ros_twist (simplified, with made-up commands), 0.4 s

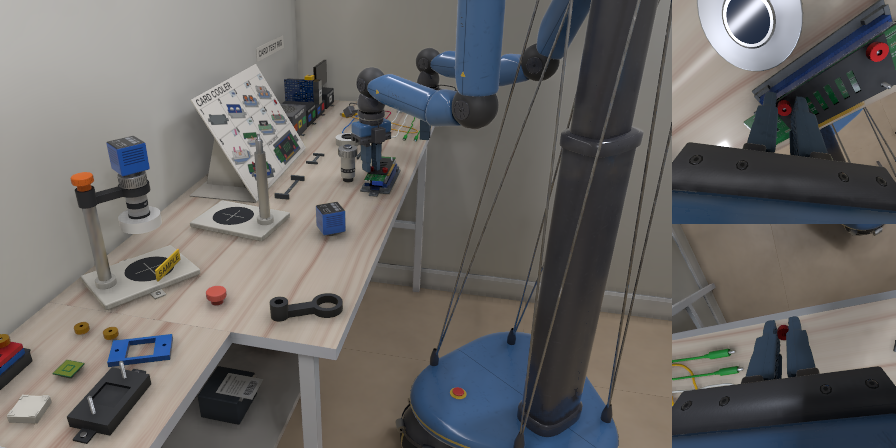R 487 -54 57, 0 0 -100, -62 78 0, 12. L 371 247 62, 0 0 -100, -11 -99 0, 19. Base. Camera -806 1163 646, 74 -50 -45, -57 -82 -2

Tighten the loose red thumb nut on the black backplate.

right_twist: {linear: {x: 0.000, y: 0.000, z: 0.000}, angular: {x: 0.00, y: 0.00, z: 0.00}}
right_gripper: {position: 0.000}
left_twist: {linear: {x: 0.000, y: 0.000, z: -0.002}, angular: {x: 0.00, y: 0.00, z: 0.01}}
left_gripper: {position: 0.000}
cmd_vel: {linear: {x: 0.000, y: 0.000}, angular: {z: 0.000}}
